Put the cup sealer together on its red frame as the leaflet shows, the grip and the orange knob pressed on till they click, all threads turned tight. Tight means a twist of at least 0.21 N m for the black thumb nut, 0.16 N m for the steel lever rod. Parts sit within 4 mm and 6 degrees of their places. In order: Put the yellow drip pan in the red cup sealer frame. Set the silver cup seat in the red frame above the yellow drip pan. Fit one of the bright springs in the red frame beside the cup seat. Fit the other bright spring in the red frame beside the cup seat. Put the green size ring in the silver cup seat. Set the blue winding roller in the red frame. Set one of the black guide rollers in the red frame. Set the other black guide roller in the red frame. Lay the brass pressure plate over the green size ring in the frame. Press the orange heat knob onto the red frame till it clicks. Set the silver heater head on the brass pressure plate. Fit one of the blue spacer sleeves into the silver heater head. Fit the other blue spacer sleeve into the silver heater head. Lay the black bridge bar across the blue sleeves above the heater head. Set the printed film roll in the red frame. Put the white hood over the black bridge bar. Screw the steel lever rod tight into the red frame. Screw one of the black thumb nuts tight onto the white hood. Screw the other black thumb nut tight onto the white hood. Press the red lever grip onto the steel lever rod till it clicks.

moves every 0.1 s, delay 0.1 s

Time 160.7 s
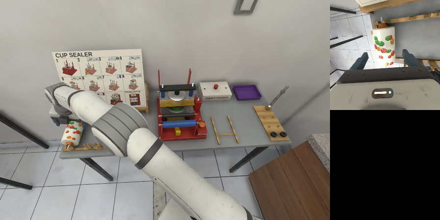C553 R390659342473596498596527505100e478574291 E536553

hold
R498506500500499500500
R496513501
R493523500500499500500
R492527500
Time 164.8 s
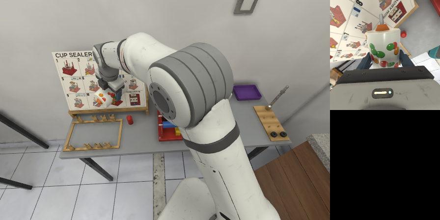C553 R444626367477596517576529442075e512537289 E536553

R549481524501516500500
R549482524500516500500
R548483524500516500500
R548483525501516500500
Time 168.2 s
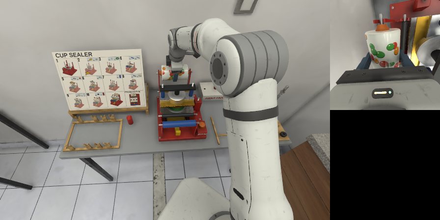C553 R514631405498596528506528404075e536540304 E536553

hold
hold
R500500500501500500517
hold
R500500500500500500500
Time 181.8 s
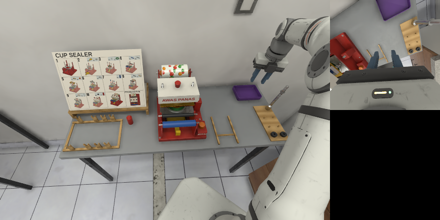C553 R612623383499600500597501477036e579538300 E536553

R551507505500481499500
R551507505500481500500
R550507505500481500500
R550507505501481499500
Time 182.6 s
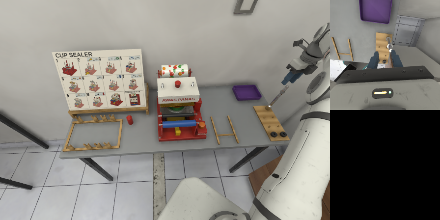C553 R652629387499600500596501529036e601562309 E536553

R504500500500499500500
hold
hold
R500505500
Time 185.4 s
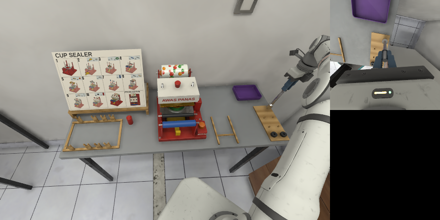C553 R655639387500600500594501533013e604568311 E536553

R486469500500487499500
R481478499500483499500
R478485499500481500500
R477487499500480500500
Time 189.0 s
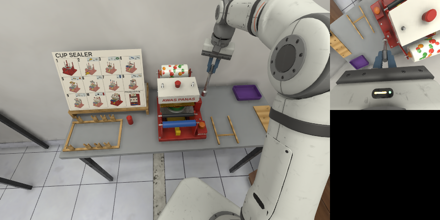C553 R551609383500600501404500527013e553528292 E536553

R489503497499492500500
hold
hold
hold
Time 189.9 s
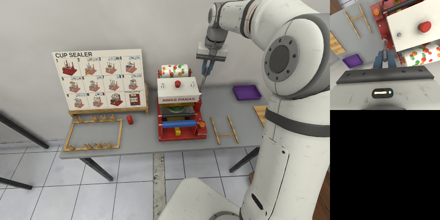C553 R547612382500600500402500518013e551528292 E536553

R500511499
R500506499
hold
hold
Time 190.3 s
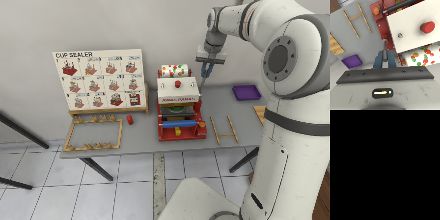C553 R547614382500600501402500518013e551529293 E536553

hold
R500503499
R500500500
hold
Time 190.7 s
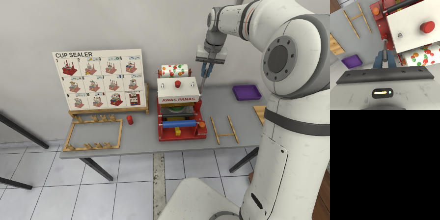C553 R547614382500600500402500518013e551529293 E536553

hold
hold
hold
R500501499
R500502499
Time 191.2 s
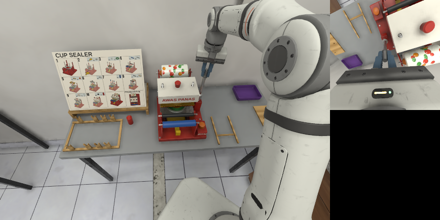C553 R547614382500600500402500518013e551529293 E536553

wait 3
R500502500
hold
R501503500
R501503499
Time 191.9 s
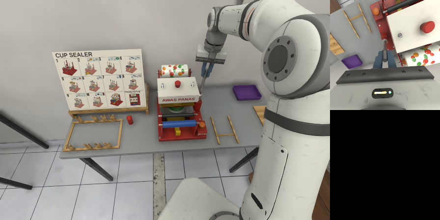C553 R547614382500600500402500518013e551529293 E536553

R500502498
R498502498
R498502500
hold
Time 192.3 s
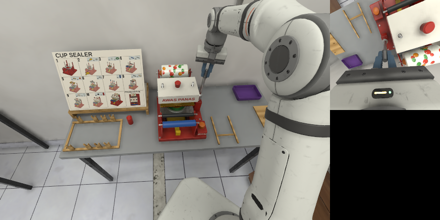C553 R546614382501600501402500518013e551528292 E536553

R499503501
R500503501
R500502501
R501502501
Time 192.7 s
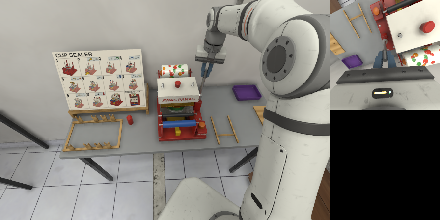C553 R546614382501600500402501518013e551529293 E536553

R501502501
R502502500
R502502499
hold
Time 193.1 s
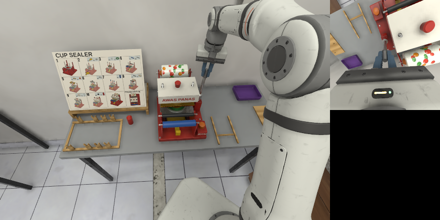C553 R547614382500600500402500518013e551529293 E536553

R501502499
R501502498
hold
R500503498
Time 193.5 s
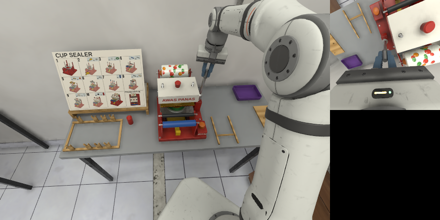C553 R547614382499600501402499518013e551529292 E536553

R499503498
hold
R499502498
R498502499
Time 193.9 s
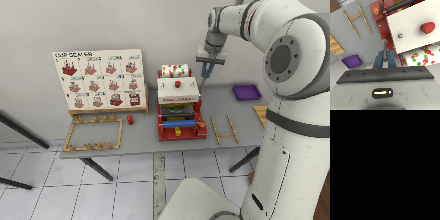C553 R547614382500600501402500518013e551528292 E536553

hold
R498503499
R498503500
hold
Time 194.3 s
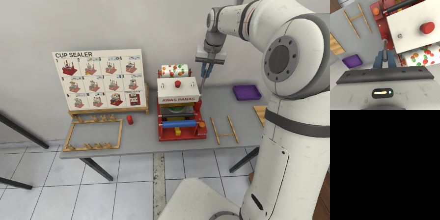C553 R546614382501600501402501518013e550528292 E536553

R498502501
R498502502
hold
R499503502
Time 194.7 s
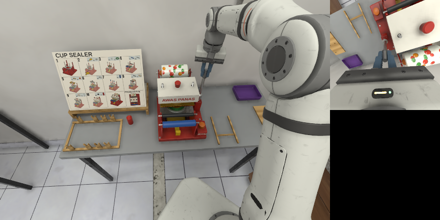C553 R546614382501600500402501518013e550529293 E536553

R500502501
R500502502
R501502502
R501502502
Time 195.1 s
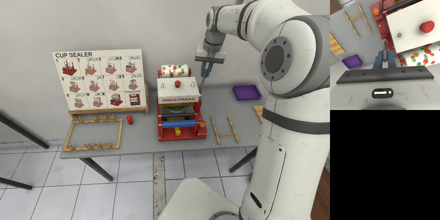C553 R546614383501600499402501518013e550529294 E536553

R501502502
R502502502
R502502501
hold
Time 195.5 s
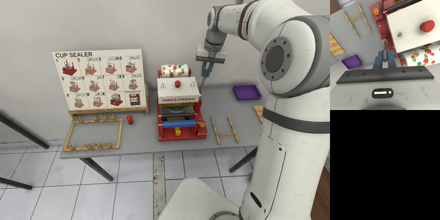C553 R547614383500600499402500517013e551530294 E536553

R502502501
R502502500
R503502499
hold
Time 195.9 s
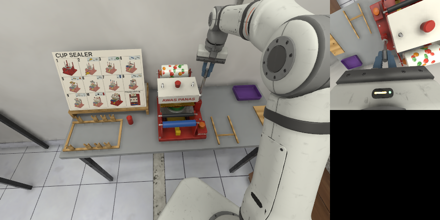C553 R547614383499600499402499518013e551529293 E536553

R501502499
R501502498
hold
R501502498
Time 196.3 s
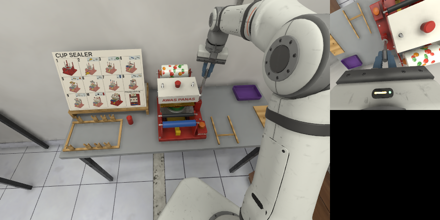C553 R547614382499600500402499518013e551529292 E536553

R500502498
R500503497
R499503498
R499502498
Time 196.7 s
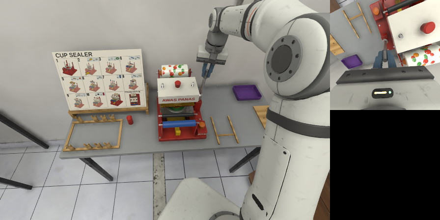C553 R547614382499600502402499518013e551528292 E536553

R499503498
R499503498
R498503498
R498502499
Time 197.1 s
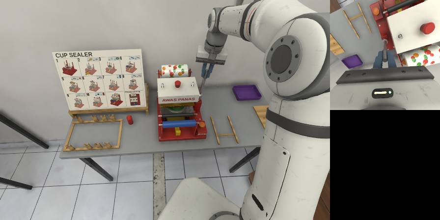C553 R547614381500600502402500518013e551528291 E536553

R498503499
R498503500
R497502500
R498503501
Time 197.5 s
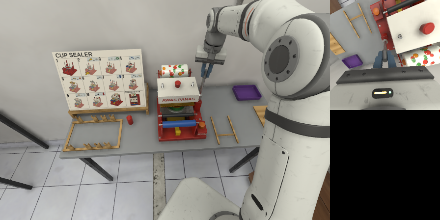C553 R546614382501600501402501518013e550528292 E536553

R498503501
hold
hold
R499500499500500500500
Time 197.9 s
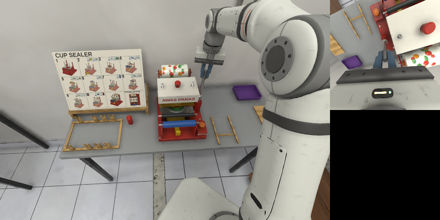C553 R546615382501600499402501518013e550529293 E536553

R500502499
R500504499499500499500
R501504500
R500504500499500499500
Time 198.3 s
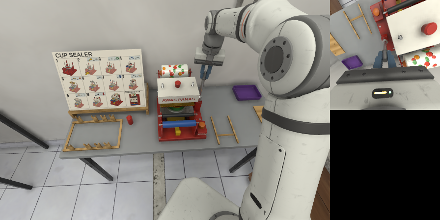C553 R546616381502600499402502518013e550529293 E536553

R498504498
hold
R499505499499500500500
R499505499499500501500
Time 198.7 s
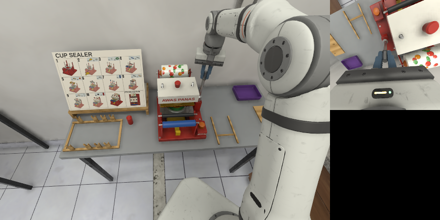C553 R546617382501600499402501518013e550530294 E536553

R499505499499500502500
R499504499499500503500
R499504499499500502500
R500504499499500501500
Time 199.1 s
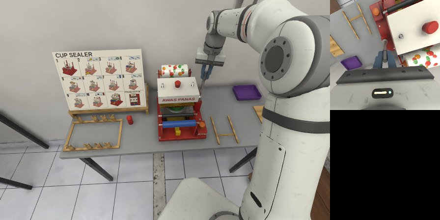C553 R547617382500600499402500518013e551530294 E536553

R500499500500500500500
hold
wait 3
R500500500
R500501500500504500500
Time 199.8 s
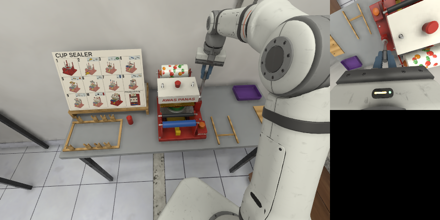C553 R547617382500600499402500518013e551530294 E536553

R500501500500523500500
R500501500500544500500
R500501500500556500500
R500501500500558500500
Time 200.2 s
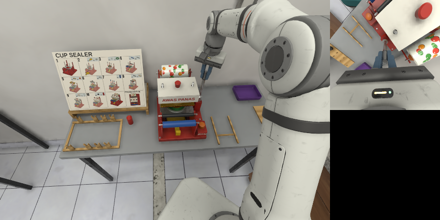C553 R547617382500600499417500556013e551530294 E536553

R500501500500558500500
R500501500499558500500
R501501500499558500500
R501501499499558500500
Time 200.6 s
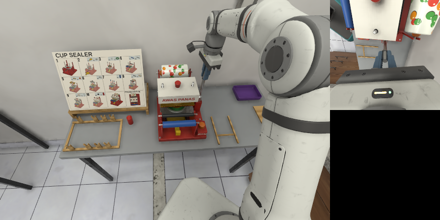C553 R546617382500600499486501599013e551530294 E536553

R501501499499558500500
R501501499499558500500
R501501499499558500500
R500501499499558500500
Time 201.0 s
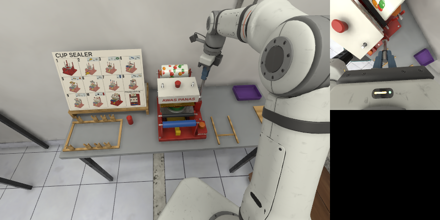C553 R547617382500600499564500577013e551530294 E536553

R500501499499558500500
R500501499499558500500
R500501499499559500500
R500501499499559500500
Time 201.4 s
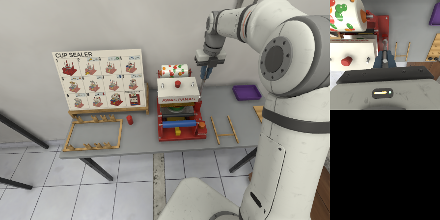C553 R547617382500600500600500505013e551530294 E536553

R500501499499558501500
R500501499499558501500
R499501499499558501500
R499501499499558501500
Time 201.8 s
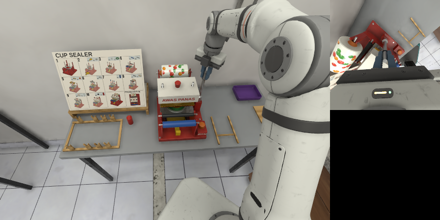C553 R547617382500600499570499429013e551530294 E536553

R499501499499558501500
R499501499500558501500
R499501499500558501500
R499501500500558501500
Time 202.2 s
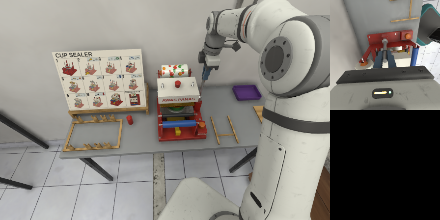C553 R547617382500600499495499400013e551530294 E536553

R499501500500558501500
R499501500500558501500
R499501500500558500500
R499501500500555500500
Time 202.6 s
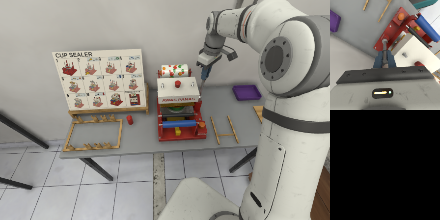C553 R547617382500600499423500437013e551530294 E536553

R500501500500535501500
R500501500500514501500
hold
hold
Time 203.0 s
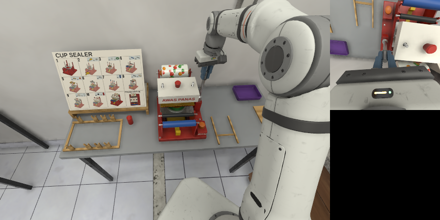C553 R547617382500600499404500474013e551530294 E536553

R500501500500499500510
R500500500500494500509
R500499500500475500500
R500499500500455500500
R499499500500444501500
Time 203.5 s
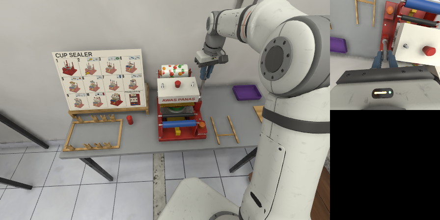C553 R547617382500600499405500468018e551530294 E536553

R500500500500442501500
R500500500500442500500
R500500500500442500500
R500499500500442500500
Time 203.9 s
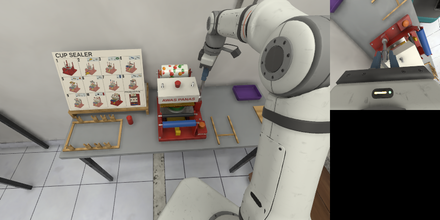C553 R547617382500600499465499406022e551530294 E536553

R500500500500442500500
R500500500501442500500
R500500500500442501500
R500499500500442500500
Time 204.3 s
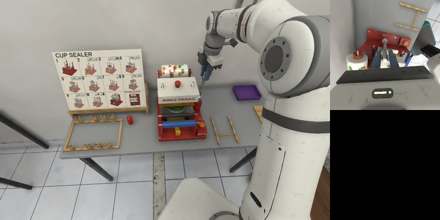C553 R547617382500600499546499411022e551530294 E536553

R500500500500442500500
R499500499500442500500
R500500499500442500500
R500500500500442500500
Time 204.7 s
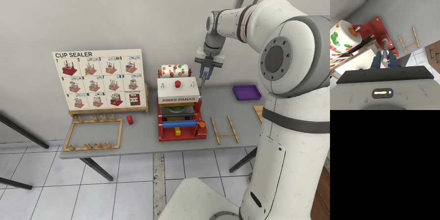C553 R547617382500600499597500474022e551530294 E536553

R500499500500442500500
R500499500500442500500
R500500500500442500500
R500500500500442500500
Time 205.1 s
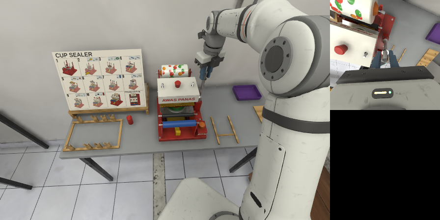C553 R547617382500600499584501554022e551530294 E536553

R500500500500442500500
R500500500500442501500
R500500500500442501500
R500500500501442500500
